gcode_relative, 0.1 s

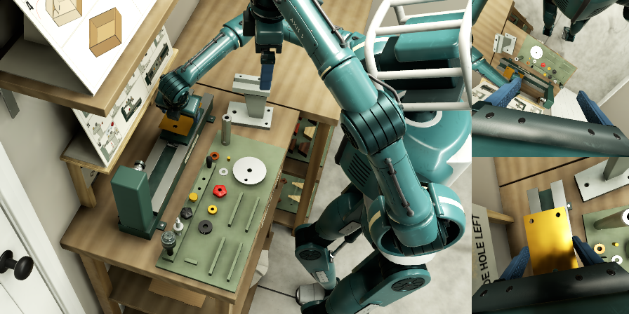R 538 -293 123, -3 -39 -92, -95 30 -10, 84. L 350 -49 563, 0 0 -100, 0 100 0, 110. Base. Camera 456 743 1324, -5 -59 -80, -100 3 4

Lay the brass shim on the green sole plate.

T1 G91 G1 X-1.4 Y-3.3 Z0.3 A-1.3 B0.7 C-1.0 S73.7
